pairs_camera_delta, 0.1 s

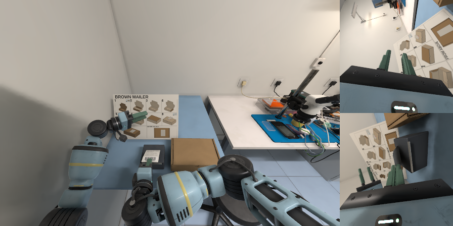R -92 222 517, -1 -28 96, -1 96 28, 0. L -133 11 591, 83 -29 48, -32 47 82, 30. Base. Camera 1380, 0 -78 -63

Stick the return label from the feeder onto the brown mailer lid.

R: position x=+1 y=-11 z=-18 rotation rx=-0.1 ry=+0.1 rz=+0.0 grip=-1 | L: position x=+0 y=+0 z=+0
